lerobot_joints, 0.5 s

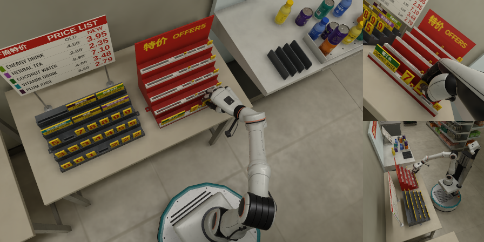R joints 49 -1 120 59 52 -115, 547 -275 70, 37 2 -93, 93 6 37, 0, tips 25 75 169, 31 96 182, 5 90 183, -13 47 95, -28 47 89. Torso joints 262. Base. Camera 223 278 1353, 24 -28 -93, -58 -81 9
{"j1.pos": 48.9, "j2.pos": -1.3, "j3.pos": 120.0, "j4.pos": 59.2, "j5.pos": 52.3, "j6.pos": -114.8, "grip.pos": 0, "thumb_x.pos": 25.3, "thumb_y.pos": 75.2, "thumb_z.pos": 168.9, "index_x.pos": 31.2, "index_y.pos": 96.4, "index_z.pos": 181.9, "middle_x.pos": 4.7, "middle_y.pos": 90.1, "middle_z.pos": 183.0, "ring_x.pos": -12.7, "ring_y.pos": 46.8, "ring_z.pos": 95.3, "little_x.pos": -28.1, "little_y.pos": 47.5, "little_z.pos": 89.2, "t1.pos": 262.0, "forward.pos": 0.0, "left.pos": 0.0, "turn_left.pos": 0.0}

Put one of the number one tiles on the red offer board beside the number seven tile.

{"j1.pos": 48.9, "j2.pos": -0.5, "j3.pos": 121.1, "j4.pos": 61.3, "j5.pos": 51.6, "j6.pos": -117.3, "grip.pos": 0, "thumb_x.pos": 23.7, "thumb_y.pos": 85.1, "thumb_z.pos": 164.0, "index_x.pos": 31.8, "index_y.pos": 90.0, "index_z.pos": 180.8, "middle_x.pos": 5.1, "middle_y.pos": 84.4, "middle_z.pos": 181.1, "ring_x.pos": -13.5, "ring_y.pos": 46.4, "ring_z.pos": 95.4, "little_x.pos": -26.6, "little_y.pos": 47.8, "little_z.pos": 89.1, "t1.pos": 262.0, "forward.pos": -0.1, "left.pos": -0.2, "turn_left.pos": 0.0}
